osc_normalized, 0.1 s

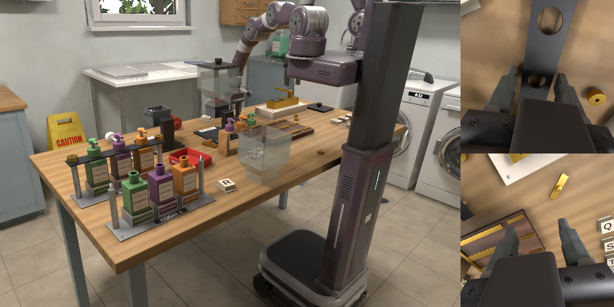R 365 -158 199, 0 0 -100, -24 -97 0, 60. L 541 67 24, 0 -1 -100, 6 -100 1, 55. Base. Camera -640 1167 521, 67 -62 -40, -67 -75 3

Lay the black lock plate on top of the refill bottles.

[0.000, 0.000, 0.000, 0.000, 0.000, 0.000, -0.27, -0.004, -0.002, -0.003, 0.001, 0.004, 0.014, 0.31, 0.000, 0.000, 0.000]
